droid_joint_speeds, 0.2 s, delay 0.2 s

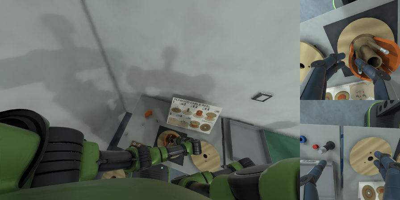R joints 67 -17 113 -18 -60 -151, 184 -544 188, 0 0 -100, 4 100 0, 116, tips 0 -67 145, 12 66 146, -12 66 147. L joints -68 20 60 -31 -101 -53, 303 -193 120, 1 -5 -100, 53 85 -4, 22, tips 0 20 146, 12 -19 147, -12 -19 147. Torso joints 842. Base. Camera 102 8 1033, 55 9 -83, 15 -99 0

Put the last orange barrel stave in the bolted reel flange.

[0.00, 0.00, 0.00, 0.00, 0.00, 0.00, 0.08, 0.000, 0.000, 0.000, 0.000, 0.000, 0.000, 0.000, 0.000, 0.000, 0.48, -0.33, 0.53, -0.18, 0.18, -0.55, 0.82, 0.000, 0.000, 0.000, 0.000, 0.000, 0.000, 0.000, 0.000, 0.000, 0.000, 0.000, 0.000, 0.00]
